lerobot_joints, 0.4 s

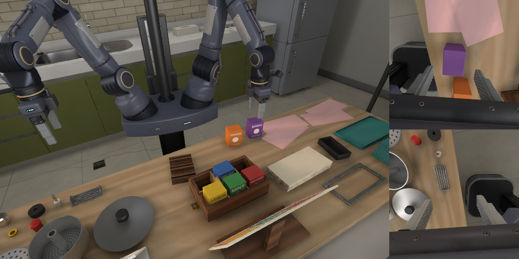R joints 37 4 21 99 -22 72 -105, 375 -382 252, 1 0 -100, -100 -8 -1, 76. L joints -48 13 -75 126 -9 41 67, 306 335 129, 0 0 -100, 100 -5 0, 70. Torso joints 477. Base. Camera 983 -80 599, -79 17 -58, 26 96 -7
{"right_j1.pos": 36.5, "right_j2.pos": 4.2, "right_j3.pos": 21.0, "right_j4.pos": 99.1, "right_j5.pos": -21.7, "right_j6.pos": 72.3, "right_j7.pos": -104.7, "right_grip.pos": 69, "left_j1.pos": -47.8, "left_j2.pos": 12.8, "left_j3.pos": -75.3, "left_j4.pos": 126.4, "left_j5.pos": -8.6, "left_j6.pos": 41.2, "left_j7.pos": 67.1, "left_grip.pos": 63, "t1.pos": 476.6, "forward.pos": 0.0, "left.pos": 0.0, "turn_left.pos": 0.0}

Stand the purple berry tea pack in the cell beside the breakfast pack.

{"right_j1.pos": 36.5, "right_j2.pos": 4.1, "right_j3.pos": 21.0, "right_j4.pos": 99.2, "right_j5.pos": -21.7, "right_j6.pos": 72.2, "right_j7.pos": -104.7, "right_grip.pos": 69, "left_j1.pos": -29.9, "left_j2.pos": 20.2, "left_j3.pos": -62.2, "left_j4.pos": 128.2, "left_j5.pos": 1.3, "left_j6.pos": 32.2, "left_j7.pos": 56.8, "left_grip.pos": 27, "t1.pos": 476.6, "forward.pos": 0.0, "left.pos": 0.0, "turn_left.pos": 0.0}
